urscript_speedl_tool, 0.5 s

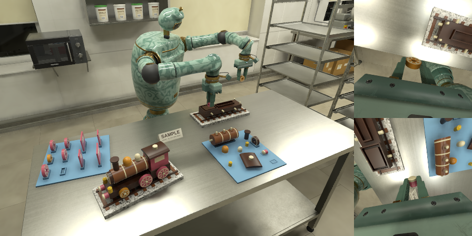R 163 540 1032, 0 100 0, 42 0 -91, 20. L 406 540 1377, 0 100 0, -91 0 -42, 37. Base. Camera 719, -1 52 85, 100 1 0

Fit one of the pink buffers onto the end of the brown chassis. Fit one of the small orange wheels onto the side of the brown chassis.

speedl(in_tool([0.000, 0.000, 0.000, 0.00, 0.00, 0.00]), a=5) # right
rq_move(218) # right
speedl(in_tool([0.000, 0.000, 0.000, 0.00, 0.00, 0.00]), a=5) # left
rq_move(180) # left
set_base([0.078, -0.032, -0.015])
